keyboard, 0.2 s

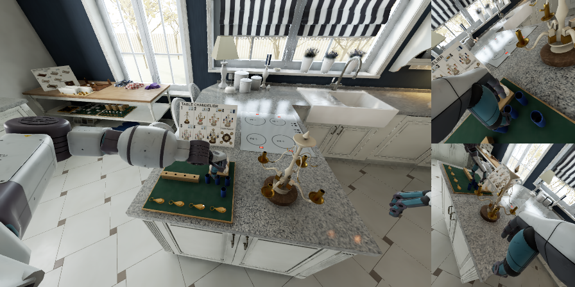R 594 453 173, 0 100 0, -46 0 89, 69, tips 22 13 153, 30 103 155, 6 102 155. L 14 590 479, 0 100 0, -51 0 -86, 40, tips 21 -28 153, 30 -88 155, 6 -88 155. Base. Head 13 40. Camera 697, 0 64 77, 100 0 0

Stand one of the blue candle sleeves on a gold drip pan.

L> d1 f15 s1
